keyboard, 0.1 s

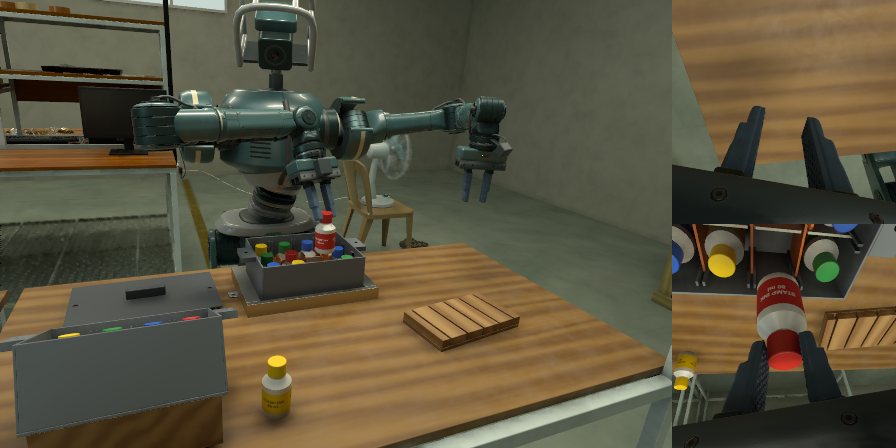R -9 289 928, 30 89 -35, 75 1 66, 27. L 358 268 1067, 0 100 1, -100 0 -3, 33. Base. Camera 492, 2 32 95, 100 -6 0

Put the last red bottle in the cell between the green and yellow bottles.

R> w1 x6
